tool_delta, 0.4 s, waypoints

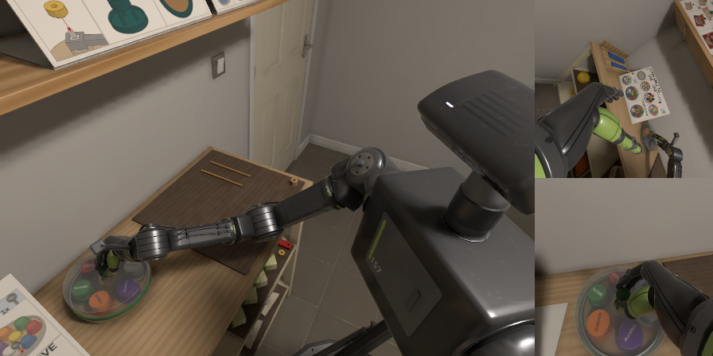R -389 710 452, -48 83 -27, -53 -3 85, 19, tips 15 29 124, 26 60 125, 5 65 125, -10 43 56, -22 42 51. L 24 496 -61, -63 10 77, 72 -30 62, 96, tips 15 12 123, 21 -106 124, 4 -106 125, -13 -107 122, -28 -104 102. Base. Camera 795, 3 64 76, 100 -4 0

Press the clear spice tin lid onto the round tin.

R502499498500502500511t500492500i501509500m500508500r500500501l501499500 L500500499500500500500 B500500500
